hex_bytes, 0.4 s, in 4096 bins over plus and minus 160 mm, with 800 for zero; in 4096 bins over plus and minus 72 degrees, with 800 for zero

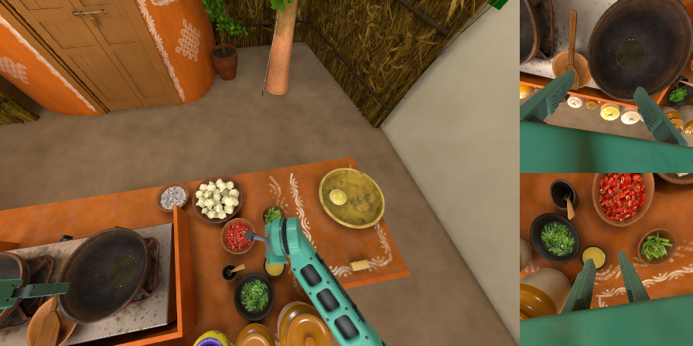R 25 697 78, -17 99 1, -4 -2 100, 38. L -531 525 -44, 0 100 0, 98 0 18, 104. Base. Camera 860, 0 88 47, 100 0 0

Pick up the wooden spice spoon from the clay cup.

AF660F95581E826664A37800800800800800800000800800800
